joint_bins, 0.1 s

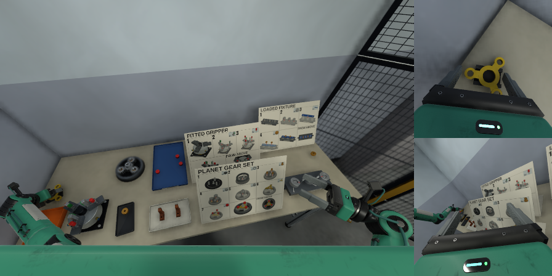R joints -30 18 36 124 -69 72 -47, 364 -340 330, 61 79 -10, 69 -58 -43, 110. L joints 14 26 59 53 22 -51 143, 439 839 31, 50 34 -79, 57 -82 0, 97. Torso joints 904. Base. Camera 131 2 833, 67 0 -75, 0 -100 0

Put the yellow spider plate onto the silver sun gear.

128 128 128 128 128 128 128 255 128 128 128 128 128 129 128 133 128 128 128 128
